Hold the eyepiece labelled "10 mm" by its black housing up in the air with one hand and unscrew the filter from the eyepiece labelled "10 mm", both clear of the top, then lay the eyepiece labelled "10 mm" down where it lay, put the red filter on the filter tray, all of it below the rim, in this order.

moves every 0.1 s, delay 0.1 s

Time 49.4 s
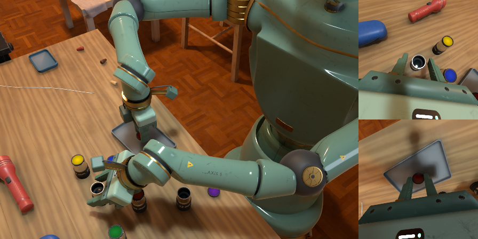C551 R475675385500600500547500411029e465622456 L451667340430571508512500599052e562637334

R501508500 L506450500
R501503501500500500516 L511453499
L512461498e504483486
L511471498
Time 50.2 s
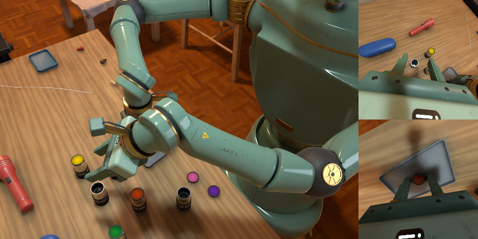C551 R475680385500600500546500411046e465624456 L456640339430571508512500599052e563625328

hold
hold
R500486500
R500472500
R501460500
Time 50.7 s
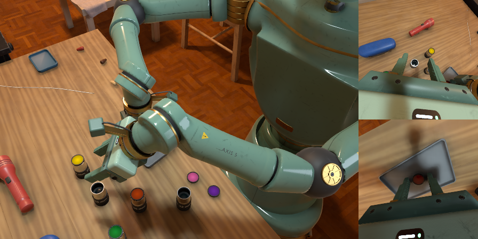C551 R475678385500600500546500411046e465624456 L456640339430571508512500599052e563625328

R501457501
R500460501
R500469501
R501483500
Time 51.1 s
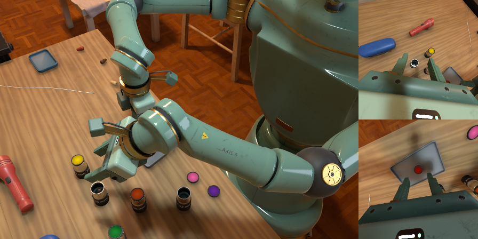C551 R475661385500600500546500411046e465614456 L456640339430571508512500599052e563625328

hold
hold
hold
hold
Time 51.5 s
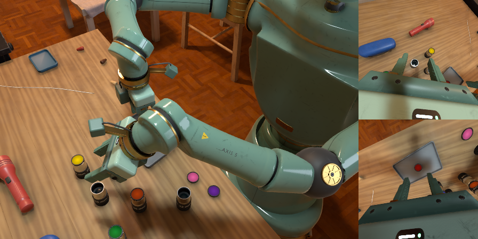C551 R475657385500600500546500411046e465612456 L456640339430571508512500599052e563625328

hold
hold
hold
hold
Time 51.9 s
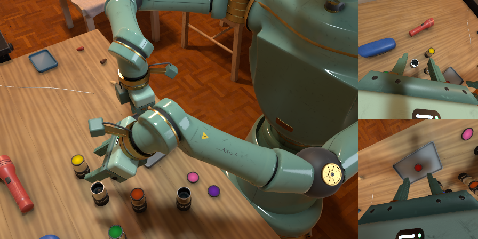C551 R475657385500600500546500411046e465612456 L456640339430571508512500599052e563625328

hold
hold
hold
hold
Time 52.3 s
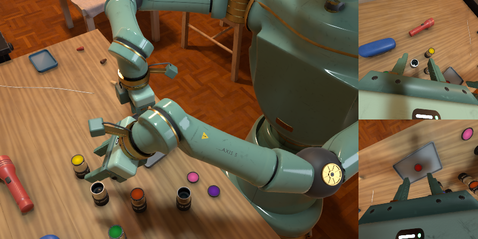C551 R475657385500600500546500411046e465612456 L456640339430571508512500599052e563625328

done
